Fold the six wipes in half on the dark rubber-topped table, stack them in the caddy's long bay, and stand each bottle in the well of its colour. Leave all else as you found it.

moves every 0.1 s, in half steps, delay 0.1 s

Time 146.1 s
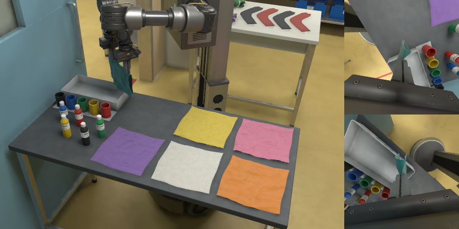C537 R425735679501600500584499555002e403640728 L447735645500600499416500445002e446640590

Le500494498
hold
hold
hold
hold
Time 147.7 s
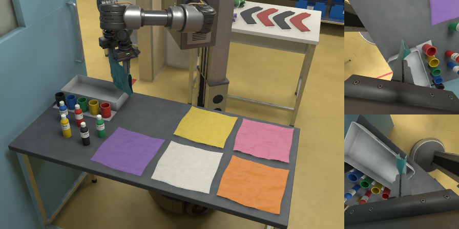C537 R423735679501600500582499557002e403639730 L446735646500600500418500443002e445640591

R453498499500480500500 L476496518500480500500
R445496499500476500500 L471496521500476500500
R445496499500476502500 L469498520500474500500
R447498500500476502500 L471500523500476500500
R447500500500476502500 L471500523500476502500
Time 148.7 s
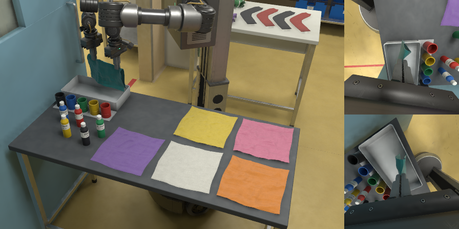C537 R399735678501600500556499583002e403638733 L433735656500600499444500417002e442641601

R456510504500474502500e501498494 L471510531502474502500
R456512504500476500500e501500494 L473512533500476500500
R458514504500478500500 L473514533500476500500
R467512502500482500500 L478512528500482500500
R477508502500486502500 L484508519500486500500
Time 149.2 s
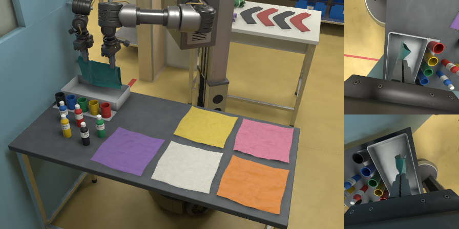C537 R388738679500600500538500593002e403639731 L426738664500600500463500407002e440645609

L494504509
R498500500
hold
hold
hold
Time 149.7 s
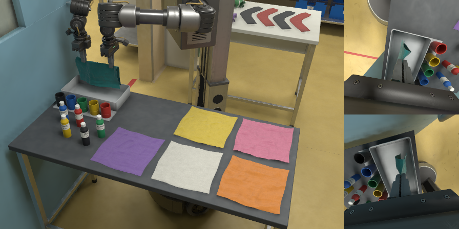C537 R386739679499600500534500594002e403639731 L425739666500600500467500406002e439647612

hold
hold
hold
hold
hold
hold
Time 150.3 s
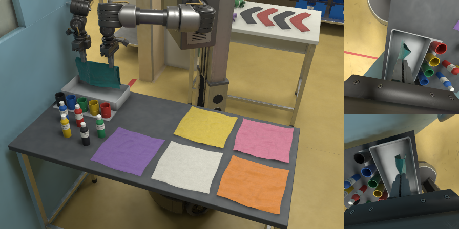C537 R386739679499600500534500594002e403639731 L425739666500600500466500406002e439646612

hold
L500500500
R502502502 L500502500
R502506502 L502506502
R501512504 L501512504
R501516504 L503516507
R503520507 L503520507
R504522509 L502522509e498512510
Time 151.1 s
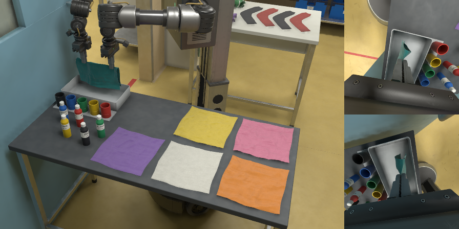C537 R387741680500600500534500594002e403642731 L425741667500600500466500406002e439649613

R504526511 L504526511e497510514
R506528513500498498500 L506528513e497516516
R505528517 L507528516
R506528520 L507528516
R506530520 L507528518
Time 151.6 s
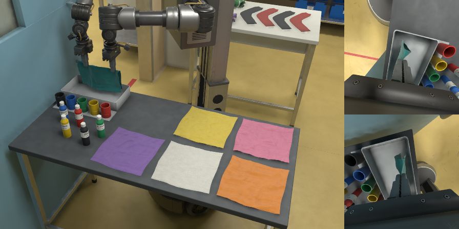C537 R388747683500600500533500594002e402645733 L426747669500600500466500406002e438652616

R507530518 L507530518
R504528509 L504530509
R500528498 L500528498
R495524483 L495524485
R491520472 L493522474
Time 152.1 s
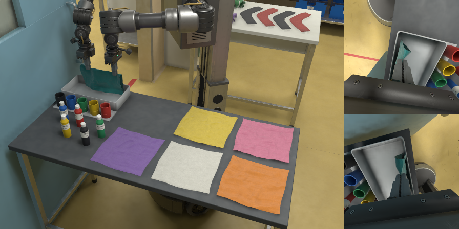C537 R389755686501600500533500594002e402651733 L427755672500600499466500406002e438659619

R490518469 L492518470
R489518471 L490516469
R491518474 L491518474
R491518476 L491520474
R491520476 L493520476
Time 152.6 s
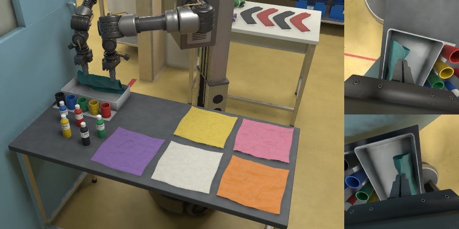C537 R386759679501600500533500594002e403655727 L425759666500600500466500406002e439661615

R491520476498500502500 L491520476
R493522476 L493522474
R493522476 L493524474
R491524476500500500500 L492524478
R492524478 L492524478
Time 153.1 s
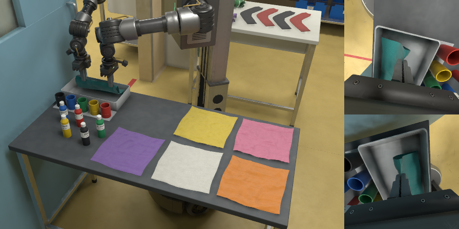C537 R384765673500600499533500594002e405660720 L422765659500600500466500406002e440664610

R492524478 L493524476500498502500e502508488
R492524478 L493524476
R492526478 L494524478
R492524478 L494524480
R492526480 L494526480
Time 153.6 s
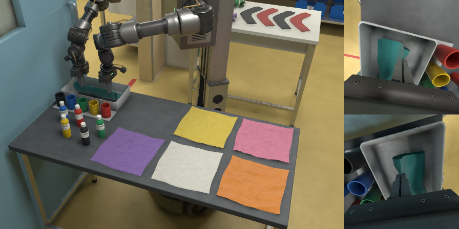C537 R382771667501600500533500594002e410668711 L420771653499600500467499406002e441668607

R492526480 L494526478
R494526480e524542470 L494526478
R494526480e529546467 L494526480
R494526487 L495526485
R494524487 L496524487
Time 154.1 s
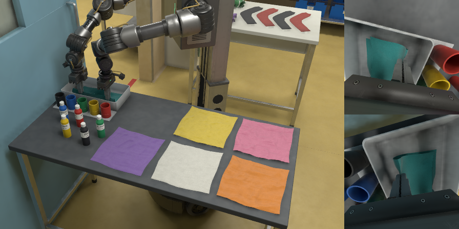C537 R380777663501600499533500594002e414676704 L419777649499600500467500406002e442672605

R494520489 L496520489
R496516489 L498516489
R498512491 L500512492
R497508493 L499508494
hold
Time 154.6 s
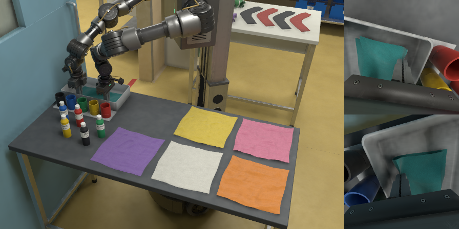C537 R379782660501600499533500594002e421683697 L418782646499600500467500406002e443675604

R500504502
hold
hold
R500500500
hold
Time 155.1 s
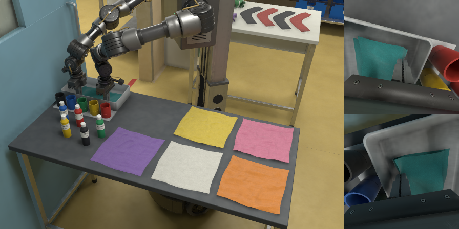C537 R379782659500600499533501594002e423684695 L418783646499600500467499406002e443675604

hold
hold
R500500500
L500502500
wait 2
R500500500500500500514 L502500500500500500514
hold
R500500502
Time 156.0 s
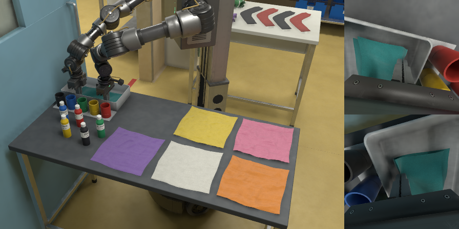C537 R379782659500600500533500594002e423684695 L418783646499600500467499406002e443676604

hold
hold
hold
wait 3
R500494500 L500492500
R502486502 L500482502
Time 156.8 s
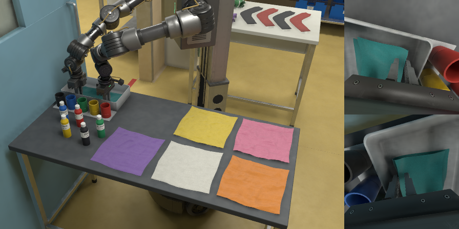C537 R379782659500600500533500594016e423684695 L418783646499600500467499406016e443676604

R501470504 L500468502
R501456504 L500456502500500498500
R499446504 L499448504
R501444506500500500534 L499444504500500500534
R504444509 L504446509
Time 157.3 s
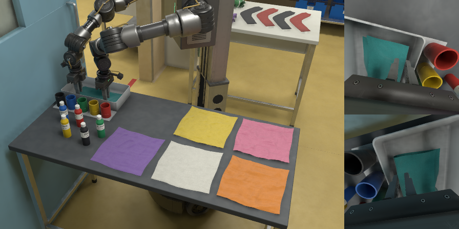C537 R379772660500600500533500594016e415673702 L418772646500600500467500406016e442668602

R508446510 L508446510e494458499
R514448513 L514448513500502498500
R517450516 L517450516
R523452517 L521454516
R527454518 L525454517
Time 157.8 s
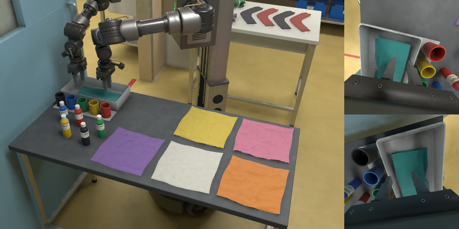C537 R382760663500600499533501594050e409664710 L420760649500600500466500406036e441660601

R526460515502500498500 L524460515
R520470512 L520470512
R515482509 L513482507
R507492504500500500500 L507492504
hold
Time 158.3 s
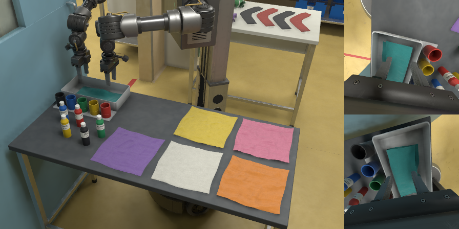C537 R387752666500600500533500594050e406657718 L425752652500600500466500406050e441655601

L500500500
hold
hold
R508500502500504500500 L505500495500504500500
R516500503500510500500 L510500490500510500500
R526502503500518500500 L518502481500516500500
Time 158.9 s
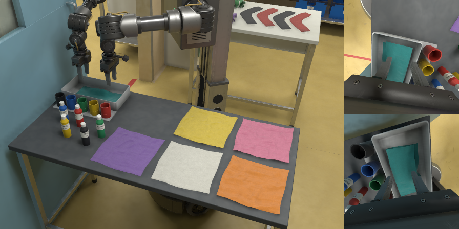C537 R388753666500600500535500594050e406657718 L426753652500600500465500406050e441655601

R534502503500522500500 L521502476500522500500
R544502503500526500500 L526502471500526500500e507488473
R550502504500530500500 L529502467500530500500
R554502505500532500500 L531502467500532500500
R556502505500532500500 L529502467500532498500
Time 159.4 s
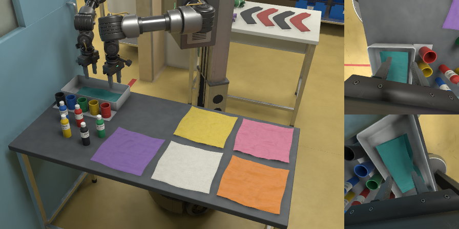C537 R399753667500600500556500583050e405660722 L432753644500600500443500418050e443653593

R556502503500532500500e499502506 L529502469500532498500
R558504505500532498500e500490502 L526504471500532500500
R558504505500532498500e500496500 L528504473500532500500
R560504506500534500500e500506498 L525504476500532500500
R562506506500534500500e501506494 L527504479500532500500
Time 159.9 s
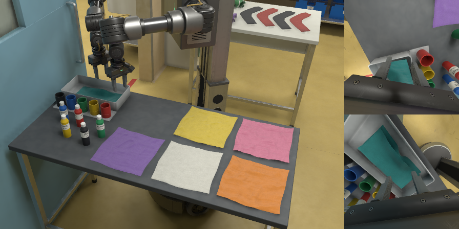C537 R412754668500600500575500566050e404660723 L438754638501600500425500434050e445652587

R562506508500532500500e502494488 L524504482500532500500
R562504508500532498500 L524504484500532500500
R564506509500532498500 L523506486500532500500
R566508509500532498500e505498483 L523508488500532500500
R564508509500532500500e507492477 L522508490500532500500
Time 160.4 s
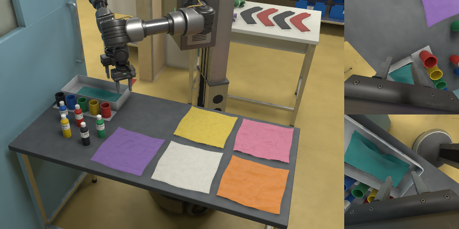C537 R427755670500600500590500543050e405661721 L444755634500600500410500457050e447653583

R564506509500534500500 L522508494500532500500
R566508509500534500500 L521508496500532500500
R566506507500532500500e512512470 L521506498500532500500
R566508507500532500500e517496456 L520508500500532500500
R560508506500528500500e514496462 L520508502500528500500
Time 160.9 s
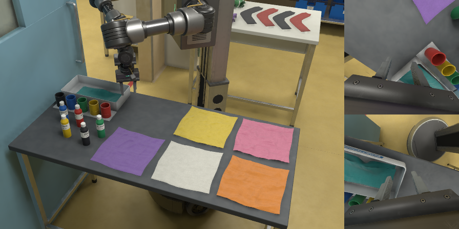C537 R443757672500600500599500516050e407662715 L449757632500600500401500484050e448654582

R550506504500524498500e514506470 L518508502500524500500
R538504502500518498500 L512504502500518500500
R526504503500514500500 L508502502500514500500
hold
R504500501 L502500500
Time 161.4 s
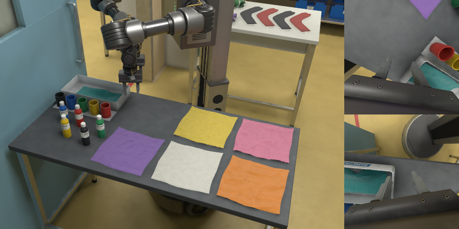C537 R453759673500600500600500498050e411663707 L453759633500600500400500502050e447655582

hold
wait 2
B500500502
B500500508
B500500517
B500500525
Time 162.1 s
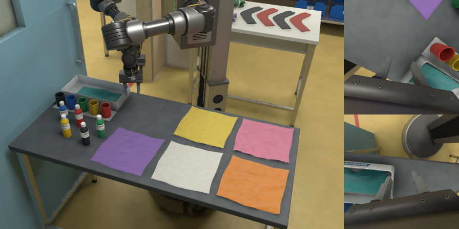C537 R454759672500600499600500500050e411663706 L454759632500600500400500500050e448655582

B500500533
B500500540
L502500498 B500500548
B500500553
B500500560
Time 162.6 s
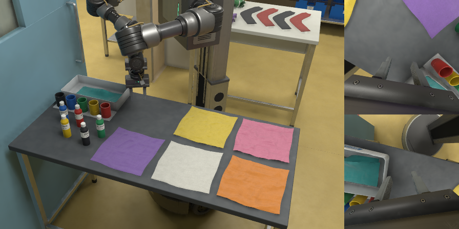C537 R457759661500600500599500514050e410663690 L463759621500600500401500485050e463655572

R502500498 B500500566
B500500570
B500500575
B500500578
B500500581
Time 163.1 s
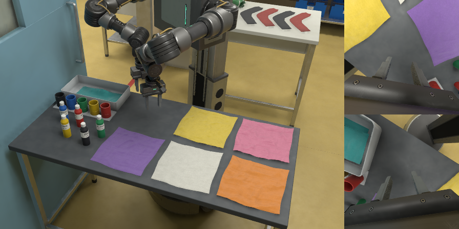C537 R467759643500600500592500539050e414663660 L483759606500600500408500461050e495655558

B500500582
B500500584
L502500500 B500500585
B500500583
B500500583
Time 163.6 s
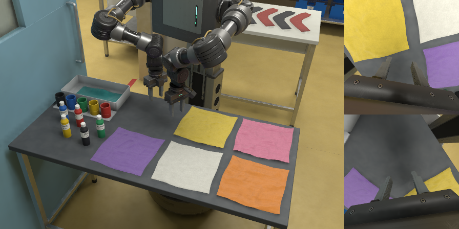C537 R487759624500600500573500568050e433663619 L515759594500600500427500432050e546655554

B500500580
B500500577
B500500573
B500500568
B500500562
